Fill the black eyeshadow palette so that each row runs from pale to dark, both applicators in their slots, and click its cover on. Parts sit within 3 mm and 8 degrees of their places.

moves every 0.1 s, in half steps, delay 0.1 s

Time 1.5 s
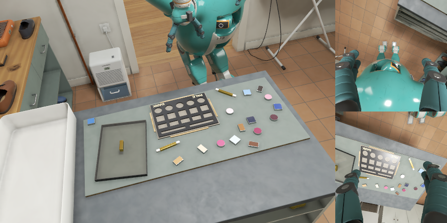C547 R507642474500600499585501553126t500425646i512574647m488574647e465609531 L584644551500600499415500447126t500575645i512426647m488426647e646603588

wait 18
Rt500501500i500499500m500499500 Lt500499500i500501500m500501500
R501500494t500509500i500491500m500491500 L498500495t500491500i500509500m500509500
R501500489t500512500i500488500m500488500 L497500489t500488500i500512500m500512500
Rt500511500i500489500m500489500 Lt500489500i500511500m500511500
Rt500508499i500490499m500490499 Lt500492500i500511500m500511500
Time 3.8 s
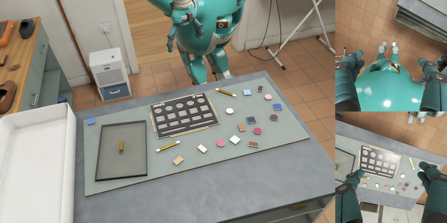C547 R507642472500600499585501553109t500436646i512562647m488562647e467608530 L584644549500600500415500447109t500564646i512438647m488438647e645603587

R500500500t500506500i500489500m500489500 Lt500493500i500511500m500511500
Rt500506500i500489500m500489500 Lt500494500i500511500m500511500
Rt500506500i500488500m500488500 Lt500494500i500511500m500511500
Rt500507500i500489496m500489496 Lt500494499i500511496m500511496
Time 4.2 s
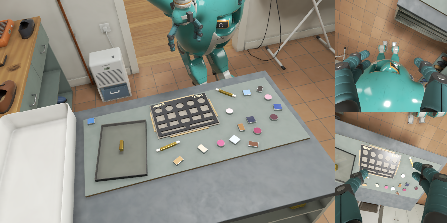C547 R507642472500600499585501553088t500444646i512549647m488549647e467608530 L584644549500600499415500447088t500556646i512450647m488450647e645603587

Rt500508499i500489491m500489491 Lt500493499i500511492m500511492 B502497498
Rt500508500i500487485m500487485 Lt500492500i500513486m500513486 B504493495
Rt500509497i500488488m500488488 Lt500491497i500512487m500512487 B505488493
Rt500509493i500496493m500496493 Lt500491493i500504493m500504493 B507484491
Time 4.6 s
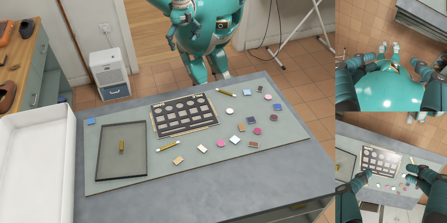C547 R504642470500600499585501552062t500454645i512532633m488532633e464608529 L582644546500600499415500448062t500547645i512467634m488467634e643603583

Rt500509490i500497497m500497497 Lt500491490i500503496m500503496 B509481489
Rt500513487 Lt500487487i500502499m500502499 B511477486
Rt500509495 Lt500491495i500501499m500501499 B512474484
Rt500498501 Lt500502501i500501500m500501500 B513471482
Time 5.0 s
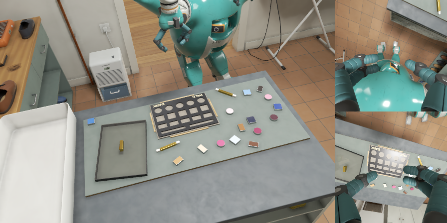C547 R492642464500600499587501548045t500468632i512530631m488530631e454608523 L573644536500600499413500451045t500532632i512470631m488470631e636603570

Rt500498499 Lt500502499i500501500m500501500 B514469481
Rt500501496 Lt500499496 B515467480
Rt500504495 Lt500496495 B516465479
Rt500500499i500499500m500499500 Lt500500499i500501500m500501500 B517463478
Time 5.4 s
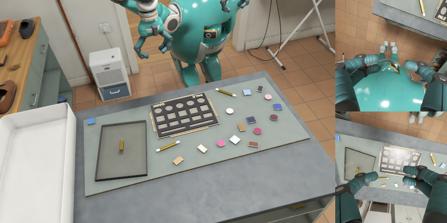C547 R474642454500600499590501543045t500468630i512529630m488529630e440608516 L559644522500600499410500457044t500533630i512471631m488471631e624603552

Rt500501500i500497499m500497499 Lt500498500i500503499m500503499 B517462477
Rt500499500i500499500m500499500 Lt500501501i500501500m500501500 B517462477
Rt500502499i500499500m500499500 Lt500498499i500501499m500501499 B518461476
Rt500501499i500501501m500501501 Lt500499499i500499500m500499500 B518462477
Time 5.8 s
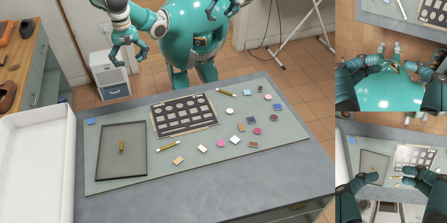C547 R452642445500600499593501536043t500468630i512528630m488528630e423608509 L541644506500600499407500463042t500532631i512472630m488472630e609603531

Rt500500499i500499500m500499500 Lt500500499i500499500m500499500 B517463477
Rt500501500i500501500m500501500 Lt500499500 B516463478
Lt500499500 B516465479
B515467480
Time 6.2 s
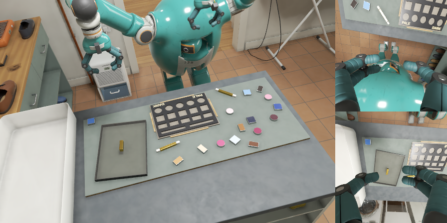C547 R430642437500600499595500530042t500469630i512528630m488528630e406608503 L524644492500600500405500470042t500531630i512472630m488472630e593603513

Rt500501500 B514470481
B513472483
B511475485
B510478487
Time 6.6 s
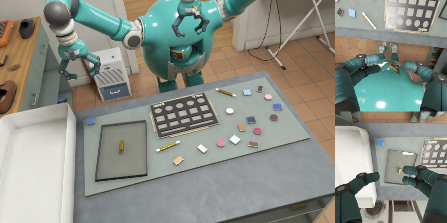C547 R413642432500600499597500525042t500470630i512529630m488529630e392608499 L509644482500600500403500475042t500531630i512472630m488472630e579603499

B509482489
B507486491
B505489493
B503493496
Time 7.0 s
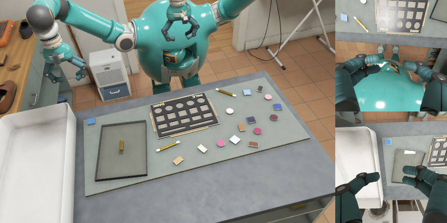C547 R404642429500600499598500522042t500470630i512529630m488529630e385608497 L502644477500600500403500477042t500531630i512472630m488472630e572603492

hold
hold
hold
L500500500
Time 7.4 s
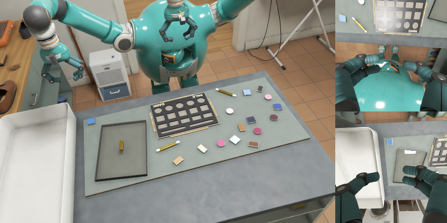C547 R403642429500600499598501522042t500470630i512529630m488529630e384608497 L501644477500600499403500478042t500531630i512472630m488472630e571603492

hold
hold
hold
hold
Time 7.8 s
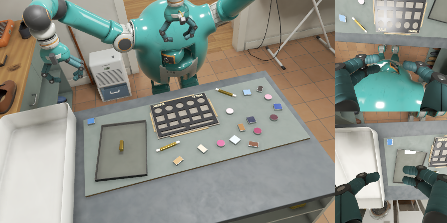C547 R403642429500600499598501522042t500470630i512529630m488529630e384608497 L501644476500600499403500478042t500531630i512472630m488472630e571603492

hold
R497500501500498500500
R494502504500494500500
R489502508500488500500e491504509
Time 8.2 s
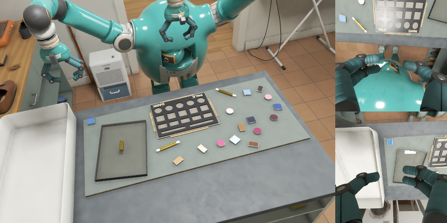C547 R402642430500600499597501524042t500470630i512529630m488529630e383609498 L501644476500600499403500478042t500531630i512472630m488472630e571603492

R486504511498482499500e486506513
R482506513499476497500e482510513
R478510516499472497500e479514514
R478512516499466497500e478516516
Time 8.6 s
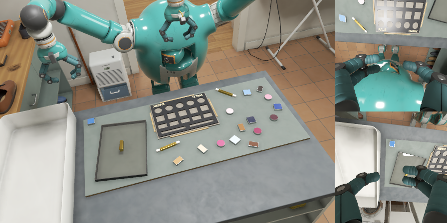C547 R398643432501600498592500540042t500470630i512529630m488529630e380611501 L501644476500600500403500478042t500531630i512472630m488472630e571603492

R478516516501460498500e475520514
R479518519501456498500e473522513
R482522518499452497500e473526513
R487528516500446496500e472530510
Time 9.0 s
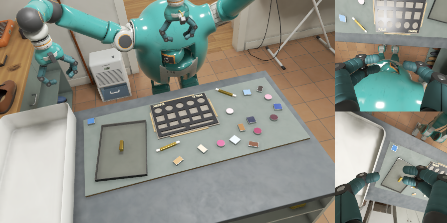C547 R394647436504600499574498568042t500470630i512529630m488529630e374616504 L501644476500600500403500478042t500531630i512472630m488472630e571603491

R493530514500442496500e474532507
R498530513497440496500e476534503
R504534509497434496500e477536497
R511532505499432497500e480536492
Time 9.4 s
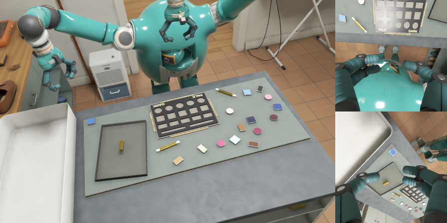C547 R393654439507600500536498593042t500470630i512529630m488529630e368623504 L501644476500600500403500478042t500531630i512472630m488472630e571603491

R516532504499430497500e482534486
R521530502496428498500e486534484
R527526500496428498500e489530481
R530524499498430499500e492528476
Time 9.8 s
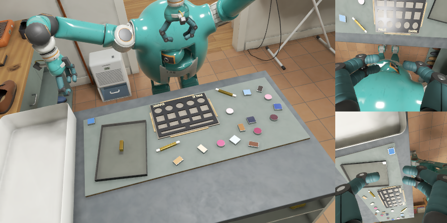C547 R398661439507600502483499599042t500470630i512529630m488529630e365631501 L501644476500600500403500478042t500531630i512472630m488472630e571603491

R530520499496432500500e496522478
R530516498495436502500e498518477
R532512499496438503500e501516476
R530508498496444503500e503510477
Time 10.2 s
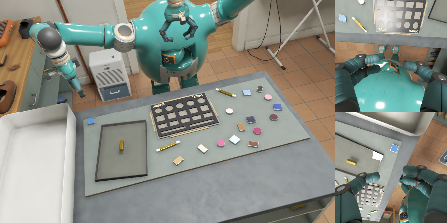C547 R404664439505600502438501578042t500470630i512529630m488529630e365635496 L501644476500600499403500478042t500531630i512472630m488472630e571603492

R528508498496450503500e504508479
R524504501496456503500
R520504501498462504500
R516502499498470504500
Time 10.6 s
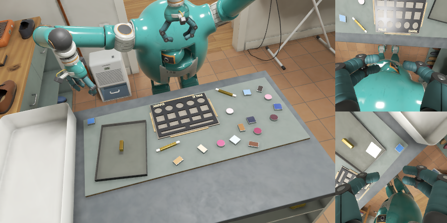C547 R410666439501600501415501553042t500470630i512529630m488529630e366636492 L501644476500600499403500478042t500531630i512472630m488472630e571603492

R513502500499478502500
R509500500499486502500
hold
hold
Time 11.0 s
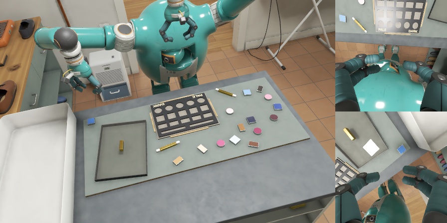C547 R412666439499600500410499543042t500470630i512529630m488529630e366637490 L501644476500600499403500478042t500531630i512472630m488472630e571603492

R500500500
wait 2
R497506501500498500500 L514508491500498500500
R495514502500492500500 L531516482500494500500
R492522503500476500500 L552526473500476500500
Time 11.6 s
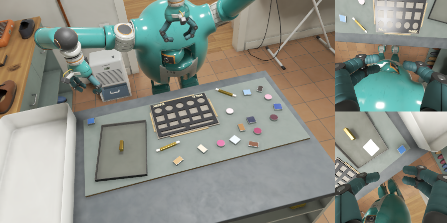C547 R411667439500600500409500542042t500470630i512529630m488529630e366636491 L503645475500600499403500477042t500531630i512472630m488472630e574604491

R488528501498456499500 L568536463500458500500
R486534502498438499500 L583546453500442500500
R483542503500428500500 L592552448500432500500
R480550503500426500500 L594554447500428500500e568524526
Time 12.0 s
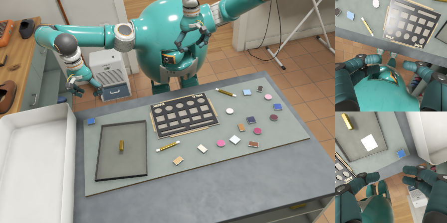C547 R409673439500600500400500506042t500470630i512529630m488529630e364635497 L519653467500600500417500445042t500531630i512472630m488472630e588610494

R479556505500424500500 L596556448500428500500
R479560505500424500500 L593558451498430499500
R479562505501424498500 L592562448498430499500
R478562504499424497500 L592562448500428500500
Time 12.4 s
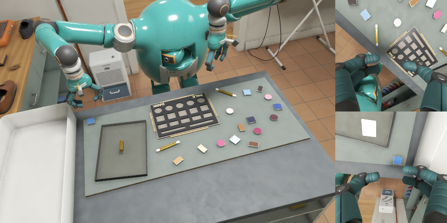C547 R404686440499600500413499452042t500470630i512529630m488529630e363633502 L539666456500600499457499410042t500531630i512472630m488472630e601616499

R478562504498422499500e496502516 L592562448500428500500
R480560503500424500500 L591560450500430500500
R483554503500424500500 L591562450500430500500e524524510
R487550503500422500500 L594564449501428498500
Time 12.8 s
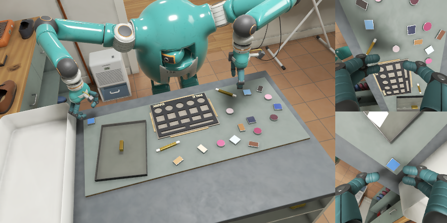C547 R400700441500600500453500412042t500470630i512529630m488529630e363633505 L560680445499600500510500401042t500531630i512472630m488472630e608623502

R492542503498424499500 L588558451499430497500
R495536502498432499500 L579552455498436499500
R497526501500444500500 L567544462498446499500
R500518500500462500500 L547532475500464500500
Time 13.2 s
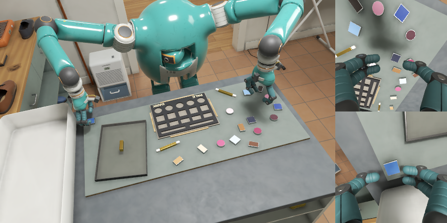C547 R398708441500600499505499400042t500470630i512529630m488529630e363633505 L578692435500600500557500418042t500530630i512472630m488472630e611629502

R500514500500478500500 L529522483500482500500
L513508493498494499500
hold
L500500500
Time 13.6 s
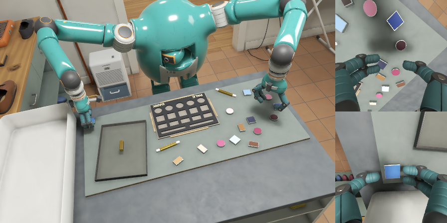C547 R398711441500600500519500402042t500470630i512529630m488529630e363634504 L584696432500600500568500426042t500530630i512472630m488472630e611630501

hold
R500502500t500505500i500496500m500496500
R499516497t500512500i500488500m500488500
R500530496t500512500i500488500m500488500
R502524496t500500499i500500499m500500499
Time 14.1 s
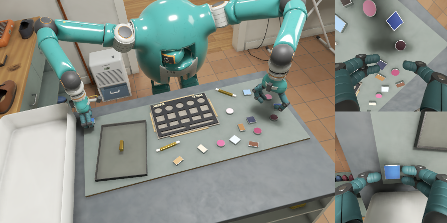C547 R398713441500600500519500402029t500477630i512523631m488523631e363634503 L584696432500600499567499426042t500530630i512472630m488472630e611630501

R501514498t500500498i500501499m500501499
R500510500t500502498i500500499m500500499
Rt500503499i500498500m500498500
Rt500504499
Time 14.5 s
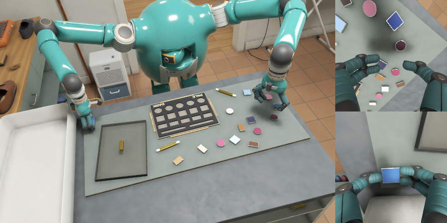C547 R398714440500600499519499402029t500477628i512522629m488522629e363634502 L584696432500600499567500426042t500530630i512472630m488472630e611630501

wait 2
R502490501
R509472500
R536456500t500504499i500496499m500496499
R567452501
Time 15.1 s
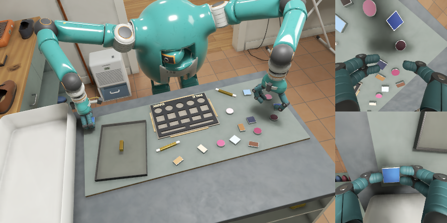C547 R400710440500600499519499402029t500477628i512523630m488523630e363634502 L584696432500600499567500426042t500530630i512472630m488472630e611630501

R597466500500498500500
R614486500
R623496502500498500500
R624500503
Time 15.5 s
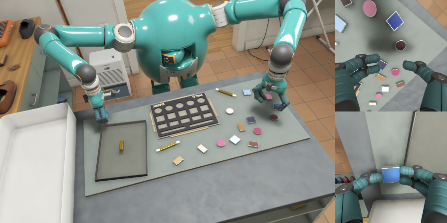C547 R421704441500600499520499402028t500477628i512522630m488522630e366641487 L584696432500600499567499426042t500530630i512472630m488472630e611630501

R625500501e553534392
R624500503e566532392
R625500501500498500500e580532393
R623502502e590532403 L500500500
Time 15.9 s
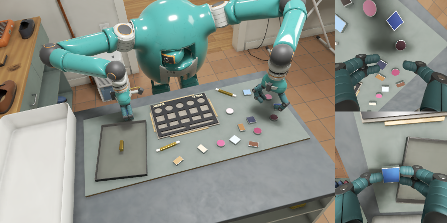C547 R448704442500600499520499402028t500477628i512522630m488522630e381648464 L584696432500600499567499426042t500530630i512472630m488472630e611630501

R623502502e604522412
R623500502
R623502502500498500500
R620502503
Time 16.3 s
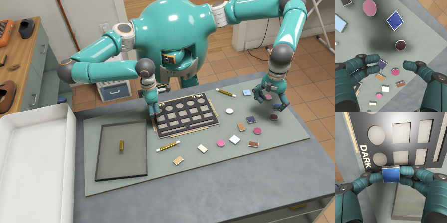C547 R475704442499600499521499402028t500477628i512522630m488522630e405653446 L584696432500600499567499426042t500530630i512472630m488472630e611630501

R606508503
R587514502499498497500
R555520501
R524522501
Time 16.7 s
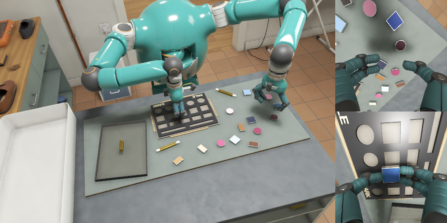C547 R497706443500600499523499403028t500477628i512522630m488522630e423656440 L584696432500600499567499426042t500530630i512472630m488472630e611630501

R508516502
hold
R500500500
hold
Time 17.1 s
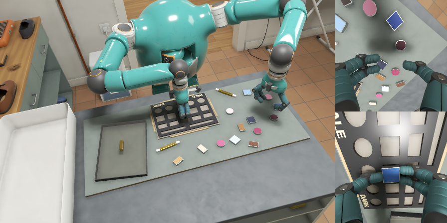C547 R499709443500600499522499403028t500477628i512522630m488522630e424657440 L584696432500600499567500426042t500530630i512472630m488472630e611630501

hold
R498504499
R498508499500502500500
R500508500
R500504500
